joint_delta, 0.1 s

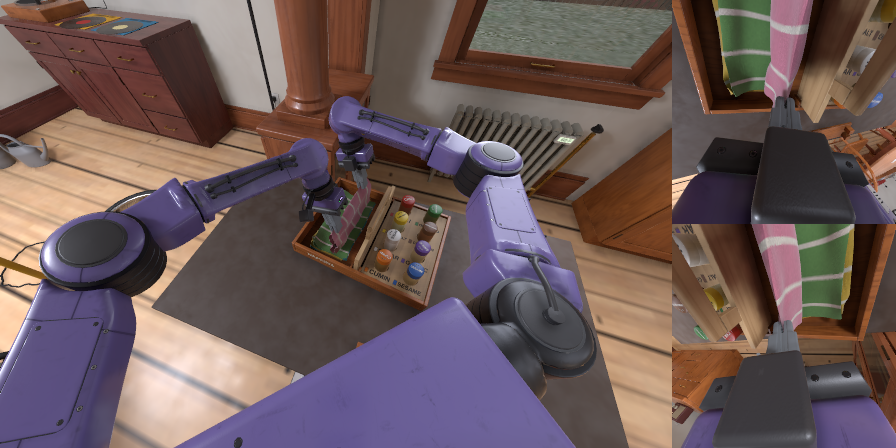R joints 88 46 90 78 -41 -137 -44, 539 -320 134, -25 -19 -95, 75 58 -32, 2. L joints 99 -10 75 64 -30 -88 41, 428 -177 133, -25 -19 -95, -75 -58 31, 2. Torso joints 730. Base. Head -25 55. Camera 115 -31 636, 52 -24 -82, -42 -91 0

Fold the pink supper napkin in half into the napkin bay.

R473452514440477499488501 L465515506481484497471501 T501 B500500500 E500500
